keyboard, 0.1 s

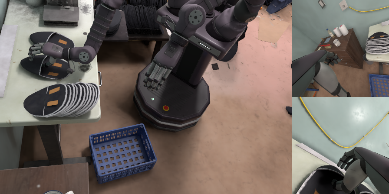R -364 950 848, -69 73 4, -73 -69 5, 42, tips 15 13 140, 21 70 140, 4 71 141, -12 71 136, -27 74 121. L 168 702 632, 0 100 0, 59 0 81, 114, tips 15 24 137, 21 -109 141, 4 -109 141, -13 -110 136, -28 -111 118. Camera 1739, 14 80 59, 98 -17 0

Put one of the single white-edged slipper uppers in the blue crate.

R> x9 thumb 0 3 0 index 0 -3 0 middle 0 -3 0 ring 0 -2 0 little 0 -2 0
